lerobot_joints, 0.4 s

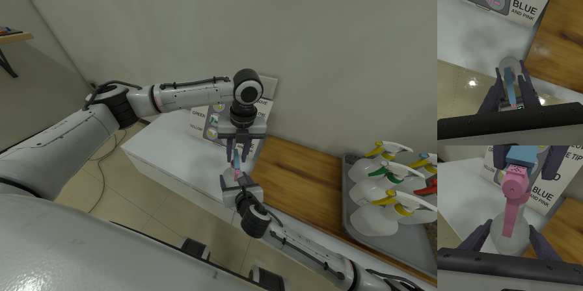R joints 30 19 -79 104 -15 -60 64, 464 69 444, 73 38 -56, 46 -89 0, 88. L joints 80 22 -79 94 81 -98 89, 459 66 586, 0 0 -100, 31 -95 0, 39. Torso joints 31. Base. Camera 145 25 998, 63 21 -74, 32 -95 0
{"right_j1.pos": 30.0, "right_j2.pos": 18.7, "right_j3.pos": -78.6, "right_j4.pos": 104.1, "right_j5.pos": -14.8, "right_j6.pos": -59.5, "right_j7.pos": 63.8, "right_grip.pos": 69, "left_j1.pos": 79.8, "left_j2.pos": 22.2, "left_j3.pos": -78.9, "left_j4.pos": 94.0, "left_j5.pos": 81.2, "left_j6.pos": -97.8, "left_j7.pos": 88.7, "left_grip.pos": 31, "t1.pos": 30.7, "forward.pos": 0.0, "left.pos": 0.0, "turn_left.pos": 0.0}

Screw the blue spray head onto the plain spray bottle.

{"right_j1.pos": 30.0, "right_j2.pos": 18.6, "right_j3.pos": -78.6, "right_j4.pos": 104.1, "right_j5.pos": -14.8, "right_j6.pos": -59.5, "right_j7.pos": 63.8, "right_grip.pos": 64, "left_j1.pos": 79.9, "left_j2.pos": 22.4, "left_j3.pos": -78.9, "left_j4.pos": 94.5, "left_j5.pos": 80.9, "left_j6.pos": -97.9, "left_j7.pos": 88.4, "left_grip.pos": 0, "t1.pos": 30.8, "forward.pos": 0.0, "left.pos": 0.0, "turn_left.pos": 0.0}
